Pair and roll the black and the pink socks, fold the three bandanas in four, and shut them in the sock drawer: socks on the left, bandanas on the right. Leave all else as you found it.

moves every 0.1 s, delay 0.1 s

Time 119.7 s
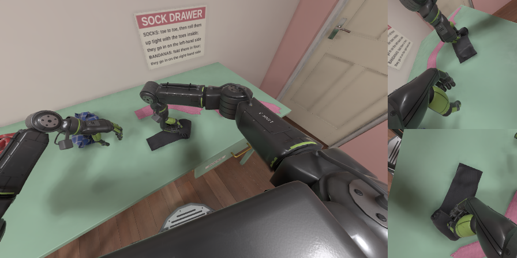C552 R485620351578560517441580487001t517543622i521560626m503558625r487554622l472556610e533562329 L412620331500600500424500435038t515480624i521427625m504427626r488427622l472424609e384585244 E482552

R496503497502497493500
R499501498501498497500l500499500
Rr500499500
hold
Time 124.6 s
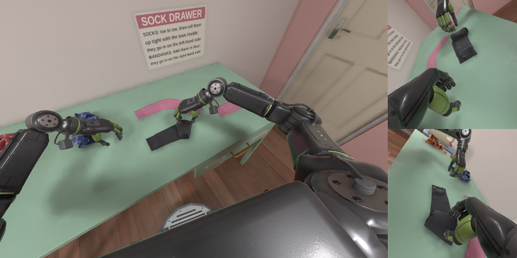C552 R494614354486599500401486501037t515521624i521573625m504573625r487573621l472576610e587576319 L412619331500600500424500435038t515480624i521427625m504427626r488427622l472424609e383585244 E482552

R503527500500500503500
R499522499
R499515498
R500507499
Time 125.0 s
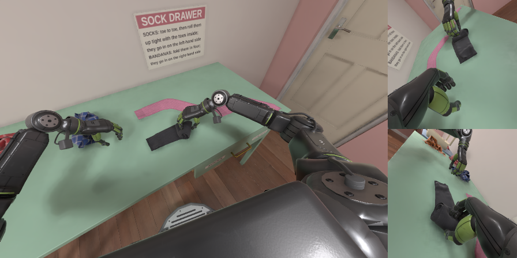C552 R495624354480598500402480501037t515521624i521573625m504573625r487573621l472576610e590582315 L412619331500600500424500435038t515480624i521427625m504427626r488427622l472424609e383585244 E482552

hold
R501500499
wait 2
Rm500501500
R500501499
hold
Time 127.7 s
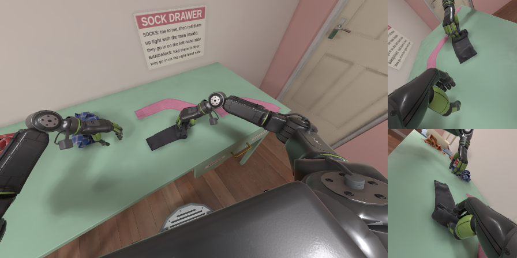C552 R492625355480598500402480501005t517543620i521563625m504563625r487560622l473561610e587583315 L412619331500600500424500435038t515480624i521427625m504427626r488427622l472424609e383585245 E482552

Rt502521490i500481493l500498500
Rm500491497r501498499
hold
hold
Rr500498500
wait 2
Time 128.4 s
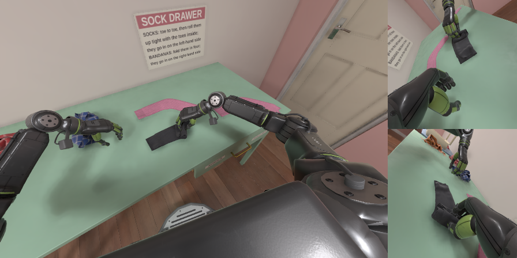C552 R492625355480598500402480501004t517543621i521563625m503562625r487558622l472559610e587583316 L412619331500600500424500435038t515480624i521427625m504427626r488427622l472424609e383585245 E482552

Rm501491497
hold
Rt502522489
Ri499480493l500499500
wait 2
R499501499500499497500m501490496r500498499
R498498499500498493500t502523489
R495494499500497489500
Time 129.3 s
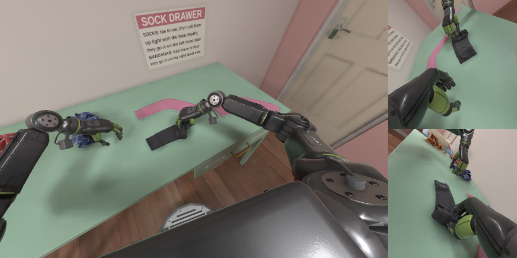C552 R492625355483598500402483500004t517543621i521563626m504561625r487557622l472558610e587583316 L412619331500600500424500435038t515480624i521427625m504427626r488427622l472424609e383585245 E482552

R493491498501496485500i499480492r500498500
R492489498501495484500i499479492m500490496l500499500
R492488498501494484500t502524488i500479492r500498500
R491489498502493485500
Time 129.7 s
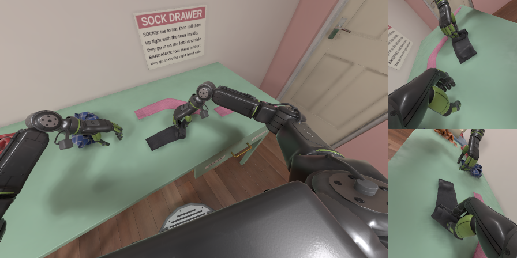C552 R490621354504600500400504493004t517542622i519562626m504560625r487556622l472557610e579578322 L412619331500600500424500435038t515480624i521427625m504427626r488427622l472424609e383585244 E482552

R490491497503492485500
R490493496503492485500
R490493496503492486500
R490494496503492486500m500491496r500499500l500499500
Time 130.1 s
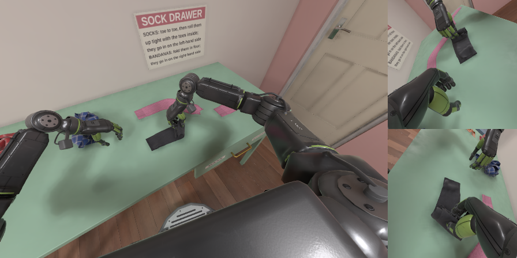C552 R486618353526596505405527482004t518542622i522562626m504560625r487555622l472557610e566572328 L412619331500600500424500435038t515480624i521427625m504427626r488427622l472424609e383585244 E482552

R490495496503491486500
R490497495504491486500t501526487
R490498494505492486500i498479492
R489499493506492486500
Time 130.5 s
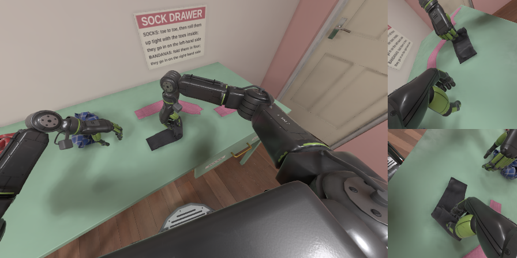C552 R482617352545588515416547473004t518542622i522562626m503559625r487555622l472556610e552566330 L412619331500600500424500435038t515480624i521427625m504427626r488427622l472424609e383585244 E482552

R489500493506492487500m501491496r500499499
R490502493505492487500
R491502493506492486500
R490505491507493486500t501527486r500499500
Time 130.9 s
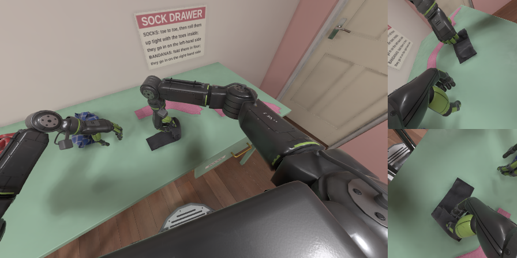C552 R478617350560575528432566468004t518541623i520561626m504558624r487554621l472556610e538563330 L412619331500600500424500435038t515480624i521427625m504427626r488427622l472424609e384585244 E482552

R488507491507493487500
R488508490507494487500
R489509491508494487500e467497486
R492508493507495490500l500499500e474500487
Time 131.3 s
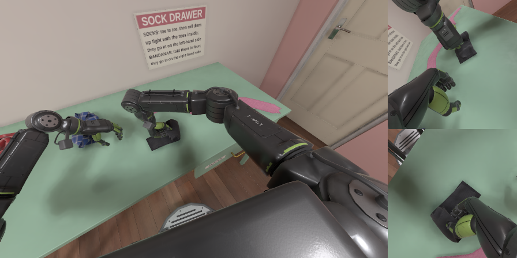C552 R473620347570558541450581470004t519541623i520561626m504558624r487553621l472556610e524562326 L412619331500600500424500435038t515480624i521427625m504427626r488427622l472424609e384585244 E482552

R495504495504497494500e483503490
R499502497e491502495
hold
hold
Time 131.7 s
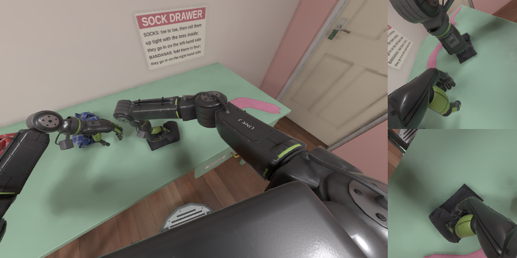C552 R471622346573550547458587473004t519541623i520561626m504558624r487553621l472555610e516563322 L413620331500600500424500435038t515480624i521427625m504427626r488427622l472424609e384585245 E482552

hold
R500498498501500500500
R500497498
R501496499t500520491i500483494m500494498r500501500l500501500
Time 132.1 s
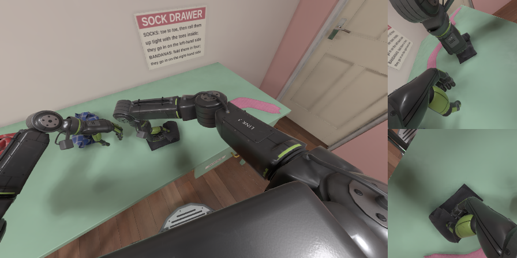C552 R470622345573550547458587473004t519541623i520561626m504558624r487553621l472555610e516563322 L412620331500600500424500435038t515480624i521427625m504427626r488427622l472424609e384585244 E482552

R502496500t498505498i501492498m500499500r500505500l500505500
R502496500t497494502i501498500m500502501r500507500l501506499
R502496500t496490501i501502499m500505500r500509500l501509500
R503496499t496491501m500505500
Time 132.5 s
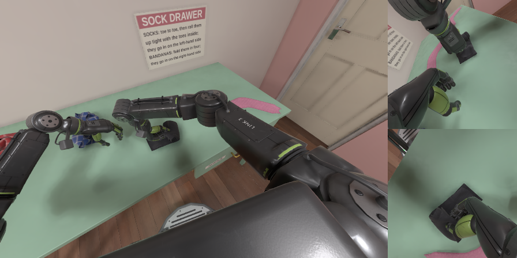C552 R471620345573550547458587473009t517536624i521560626m504559625r487558621l472559609e516562322 L412620331500600500424500435038t515480624i521427625m504427626r488427622l472424609e384585244 E482552

R502496499t497492500i500505499m500505500r500505500l500506500
R501496499500500501500t499495500i500504500r500503500l500504500
R499496498t500497500i500504501m500503500r500503500l500504500
R494496494499500502500t501499500
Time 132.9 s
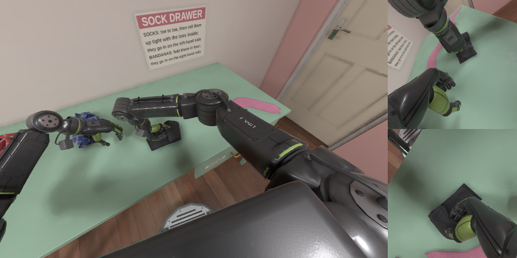C552 R471619345573550547458587473023t514527624i521565625m504565625r487565621l473567609e517561323 L412620331500600500424500435038t515480624i521427625m504427626r488427622l472424609e384585244 E482552

R489495491498500504500t501499500i500502500m500502500r500503500l500503500
R489492492496500506500
R493489494494500509500t500498500i500502500m500502500r500503500l500502500
R498487497492500512500
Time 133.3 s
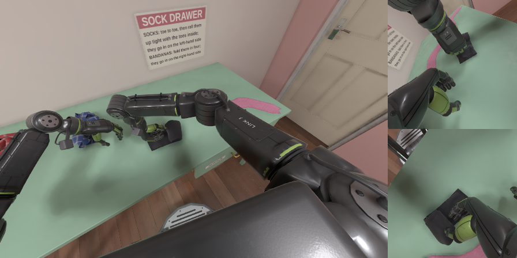C552 R466617342569557545452582469026t515526624i521567625m504567625r487568621l473570609e516561322 L412620331500600500424500435038t515480624i521427625m504427626r488427622l472424609e384585245 E482552

R501485499491500514500t500498500i500502500m500502500l500502500
R502484500491500514500
R501485500491500513500i500501500m500501500r500501500
R501488499493500510500t500499500
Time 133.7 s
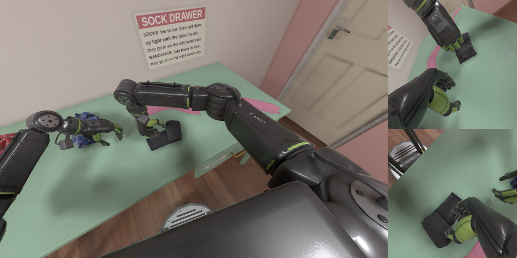C552 R465612342557573537438568460030t515525624i521569625m504569625r487569621l473572609e524560326 L412620331500600500424500435038t515480624i521427625m504427626r488427622l472424609e384585244 E482552

R502492499496500507500
R502496499498500503500
hold
R501499499
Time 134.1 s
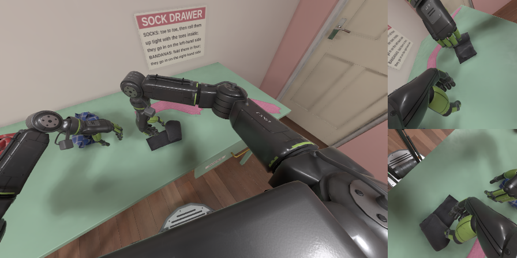C552 R465609341548582532431558456031t515524624i521570625m504569625r487570621l473572609e529561328 L412620331500600500424500435038t515480624i521427625m504427626r488427622l472424609e384585244 E482552

hold
hold
R502499500 B500501500
R504499501 B499503500
R506499503 B499506500
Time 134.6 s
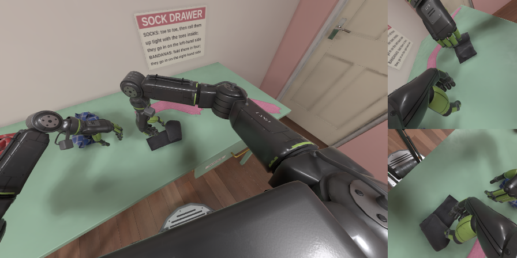C552 R465609342548582532432558456031t515524624i521570625m504569625r487570621l473572609e529561328 L412620331500600500424500435038t515480624i521427625m504427626r488427622l472424609e384585244 E482552

R508499503 B498508500
R509499504e508497503 B498509500
R511499505 B497511500
R513498507 B497512501
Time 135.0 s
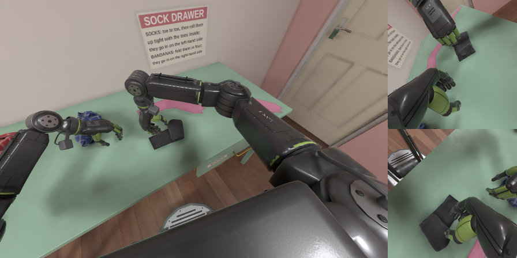C552 R468609344549581532432558456031t515524624i521570625m504569625r487570621l473572609e533560329 L412620331500600500424500435038t515480624i521427625m504427626r488427622l472424609e384585245 E482552

R513499507 B497513501
R513499507 B496514500
R514499508 B496515500
R515499507 B496516500
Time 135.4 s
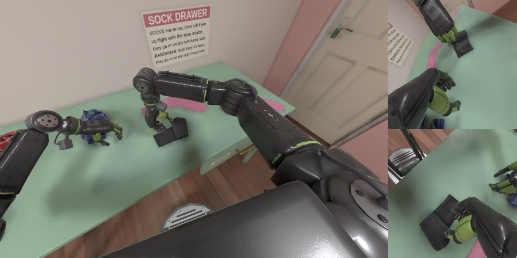C552 R473609347549582532432558456031t515524624i521570625m504569625r487570621l473572609e537560330 L412620331500600500424500435038t515480624i521427625m504427626r488427622l472424609e384585245 E482552

R515499507 B497515500
R514499507 B497514500
R513499507 B497514500
R513499507 B496513500
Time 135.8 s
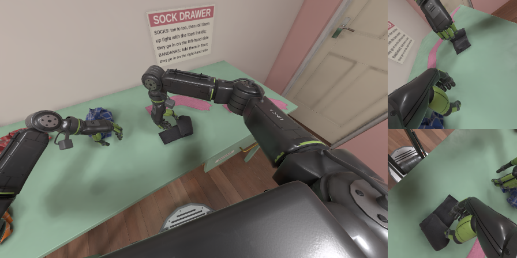C552 R479609350548582532432558456031t515524624i521570625m504569625r487570621l473572609e543560332 L412620331500600500424500435038t515480624i521427625m504427626r488427622l472424609e384585245 E482552

R511499505 B497511500
R509499504 B498509500
R508499504 B498508500
R507500503 B498506500
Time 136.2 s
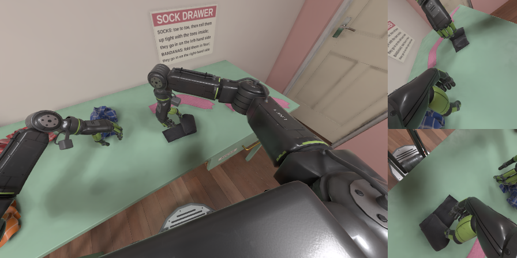C552 R483609353549582532432558456031t515524624i521570625m504569625r487570621l473572609e546560332 L412619331500600500424500435038t515480624i521427625m504427626r488427622l472424609e384585245 E482552

R504499501 B499504500
hold
hold
hold
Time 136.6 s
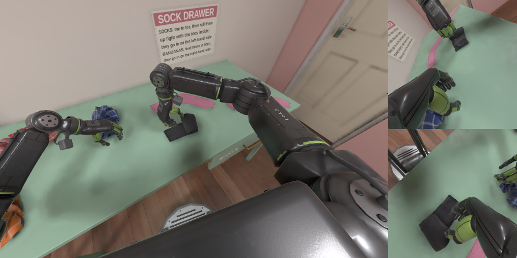C552 R484609354549582532432558456031t515524624i521570625m504569625r487570621l473572609e547560332 L412620331500600500424500435038t515480624i521427625m504427626r488427622l472424609e384585245 E482552

R503499501499501502500t500499500i500501500m500501500l500501500
R505498502498503505500t500498500i500502500m500502500r501502500l500502500
R509498505496505509500
R512498508495506512500t500498500i500502500m500502500r500503500l500502500
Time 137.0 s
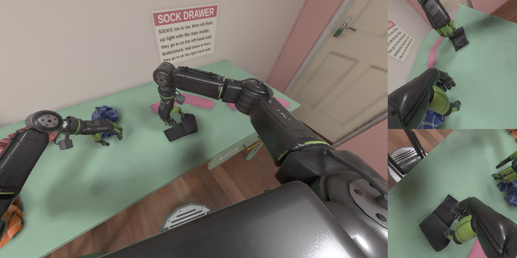C552 R485609354545585528427553456033t515523624i521571626m504571625r487571621l473573609e549561332 L412620331500600500424500435038t515480624i521427625m504427626r488427622l472424609e384585244 E482552

R514498509494507513500
R514498508494507513500t500498500i500502500m500502500r500502500l500502500
R513498508494507513500l500502500
R513499508494507513500t500497500i500502500m500503500r500502500l500503500
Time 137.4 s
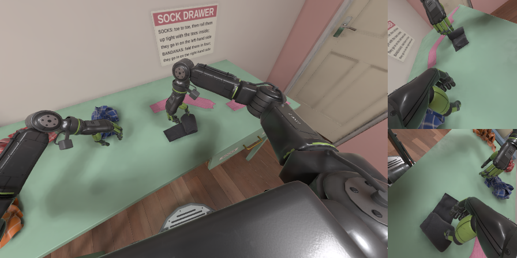C552 R490608358530594517415534461037t515521624i521573626m504573625r487574622l473575609e560564331 L412619331500600500424500435038t515480624i521427625m504427626r488427622l472424609e383585244 E482552

R513499508494507513500l500502500
R513499508494507513500t501497500i500502500m500502500r500502500l500502500
R513500508494507513500
R513501507494507513500
